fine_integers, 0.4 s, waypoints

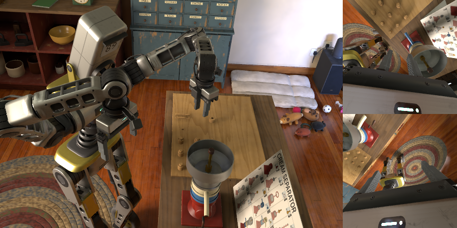R 354 -192 1330, 0 0 -100, 0 -100 0, 110. L 393 214 1201, 1 0 -100, 94 -33 1, 40. Base. Camera 840 -676 2036, -41 63 -66, 82 57 4
35400,-19208,132986,-31405,-5,5,11000,39282,21374,120093,25617,18099,70,3980,0,0,0

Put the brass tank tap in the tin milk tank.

35420,-19243,132984,-31409,-6,0,11000,38673,21948,120059,25706,18051,32,3980,0,1,-1
